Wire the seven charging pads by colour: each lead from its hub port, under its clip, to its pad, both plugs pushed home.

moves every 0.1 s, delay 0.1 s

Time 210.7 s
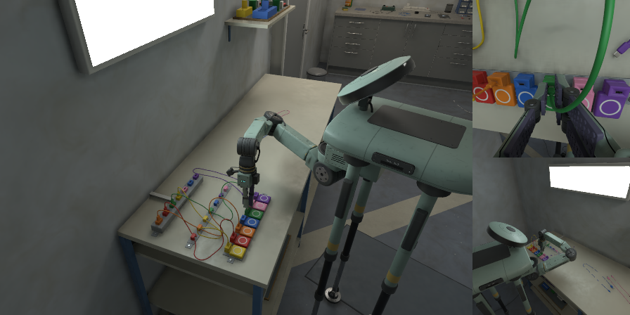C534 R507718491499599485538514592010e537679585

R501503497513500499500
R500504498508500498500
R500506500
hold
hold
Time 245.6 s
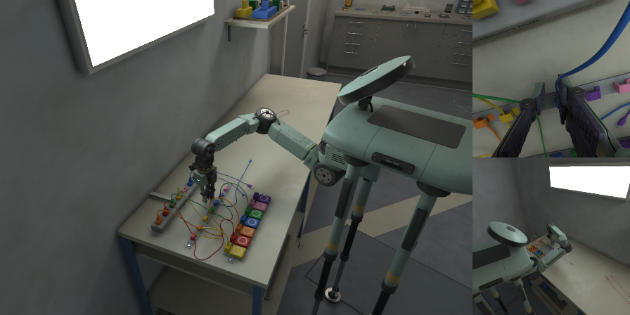C534 R466722504500600500563500578021e527667570

R501483503500488500500
R502476504500487500514
R502474504500487500500
R502478504500489500500
R501487503500493500500
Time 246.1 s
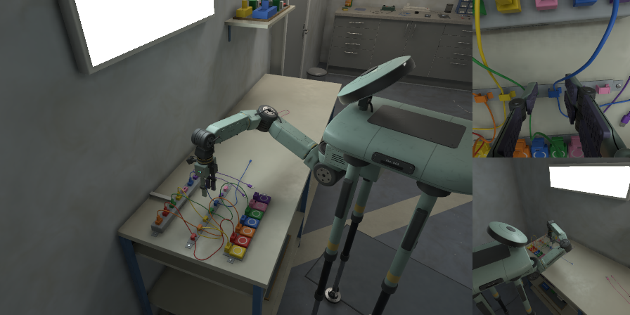C534 R466711506500600500544500590039e529664570

hold
hold
hold
hold
R502491503500494500500
R506483509500487500500
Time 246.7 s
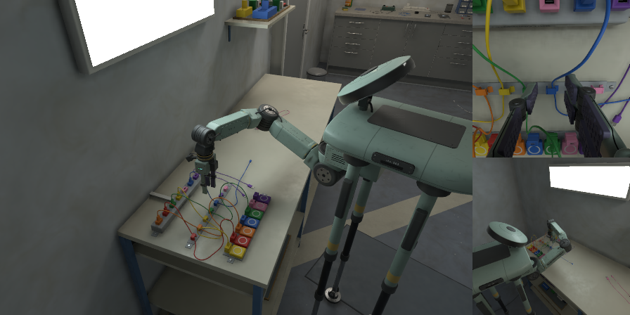C534 R467709507500600500539500592039e529663570

R514484523500481500500
R523491536500476500500
R528497544500474499500
R528499544500475499500e530516534
R528500545500475500500e533514532
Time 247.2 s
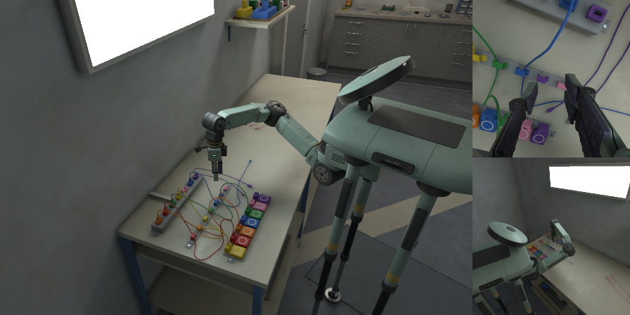C534 R477703523500600500500500600039e539664581

R529501545500475500500e541502528
R530503545501474499500e543502526
R528504543501475499500e542503522
R527507544500475499500e544503520
R528508544500475499500e546501517
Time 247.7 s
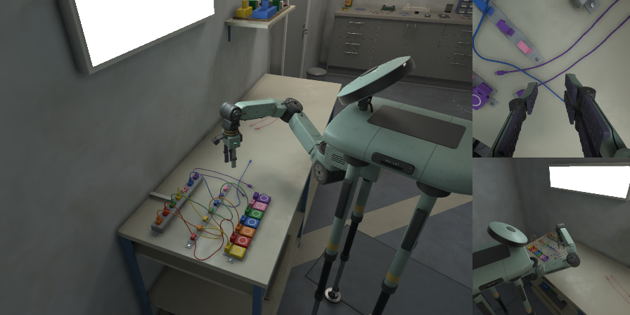C534 R492705547500600500455500589039e561668596

R529508544500475499500e547502514
R529508544500475499500e547502511
R527511542500474500500e544505508
R524515538501475500500e540506506
R519522530501477499500e533506504
